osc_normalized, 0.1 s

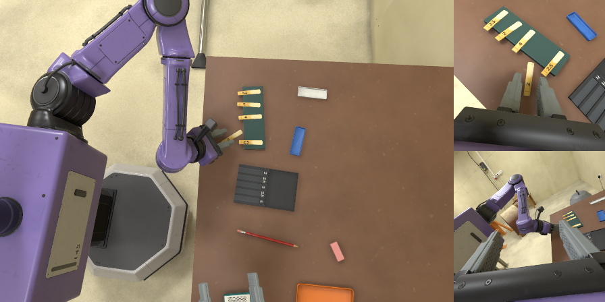R 458 -74 296, -30 95 -7, 89 25 -38, 94. L 402 274 35, 53 44 -72, 64 -77 0, 27. Camera 439 36 1051, -3 20 -98, 99 13 0

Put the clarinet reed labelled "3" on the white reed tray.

[0.000, 0.000, 0.000, 0.000, 0.000, 0.000, -1.00, 0.009, 0.006, -0.021, 0.000, 0.000, 0.000, 0.49]
